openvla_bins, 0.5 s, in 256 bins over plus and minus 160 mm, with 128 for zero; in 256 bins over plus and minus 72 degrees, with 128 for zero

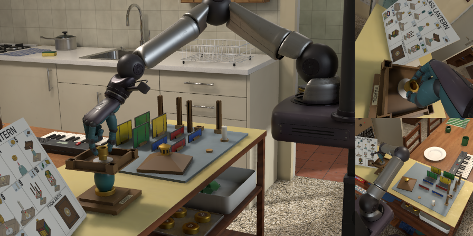R -202 84 1450, 3 97 25, -79 17 -59, 14, tips 14 27 124, 16 67 125, 6 44 71, -10 40 63, -21 39 57. Base. Camera 1460, -3 -97 -26

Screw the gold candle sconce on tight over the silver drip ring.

127 128 128 130 193 145 0 128 129 128 128 128 128 128 128 125 128 128 124 128 128 126 128 128 128
